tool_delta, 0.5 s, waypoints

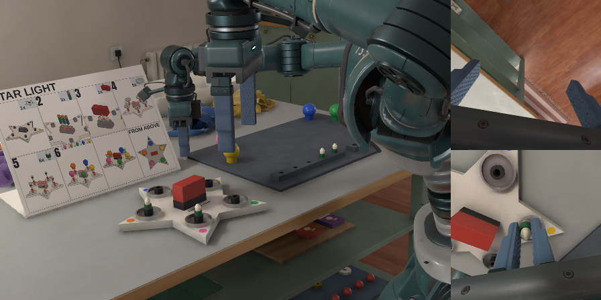R -117 447 1342, 1 100 0, 1 0 100, 15. L 5 233 777, 0 100 0, -26 0 -97, 110. Base. Camera 562, -2 32 95, 100 5 0

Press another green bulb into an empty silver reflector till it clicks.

R564471535500501500485 L500500500500500500500 B500500500
